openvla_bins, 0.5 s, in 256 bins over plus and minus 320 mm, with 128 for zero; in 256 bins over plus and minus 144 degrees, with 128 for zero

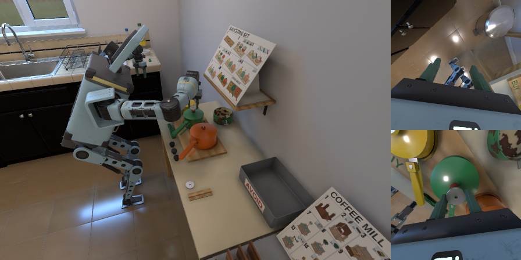R -14 -153 1317, 1 79 61, 98 12 -17, 43. L -453 -460 1680, 0 79 62, 86 31 -40, 70. Base. Camera 1602, -1 -79 -62

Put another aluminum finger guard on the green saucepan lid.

129 127 132 128 128 128 76 128 128 128 128 128 128 163 128 128 128
